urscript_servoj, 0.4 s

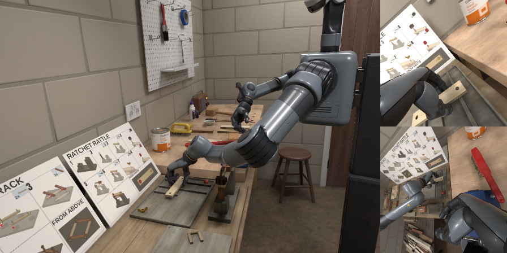R joints 47 65 -64 116 -70 46 -114, 367 31 210, -60 74 -29, 64 23 -73, 23, tips 17 27 123, 25 67 125, 6 67 124, -14 67 121. L joints 20 58 -54 101 10 -52 78, 572 274 -12, 5 0 -100, -98 -20 -5, 29, tips 16 -22 124, 25 -68 125, 6 -68 125, -13 -40 66. Torso joints 767. Base. Camera -35 1103 538, 52 -81 -28, -85 -53 -5
servoj([0.8212, 1.1428, -1.1118, 2.0169, -1.2185, 0.8030, -1.9886]) # right
rq_move(193) # right
set_thumb([0.017, 0.027, 0.123]) # right
set_index([0.025, 0.067, 0.125]) # right
set_middle([0.006, 0.067, 0.124]) # right
set_ring([-0.014, 0.067, 0.121]) # right
servoj([0.3457, 1.0046, -0.9364, 1.7674, 0.1810, -0.9078, 1.3528]) # left
rq_move(177) # left
set_thumb([0.016, -0.022, 0.124]) # left
set_index([0.025, -0.068, 0.125]) # left
set_middle([0.006, -0.068, 0.125]) # left
set_ring([-0.013, -0.040, 0.066]) # left
set_torso([0.767])
set_base([0.000, 0.000, 0.0000])

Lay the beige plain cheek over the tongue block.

rq_move(192) # right
set_thumb([0.017, 0.028, 0.123]) # right
set_ring([-0.015, 0.068, 0.121]) # right
rq_move(224) # left
set_thumb([0.020, -0.055, 0.112]) # left
set_index([0.024, -0.053, 0.120]) # left
set_middle([0.006, -0.054, 0.119]) # left
set_ring([-0.013, -0.040, 0.063]) # left
set_base([0.000, 0.000, -0.0002])
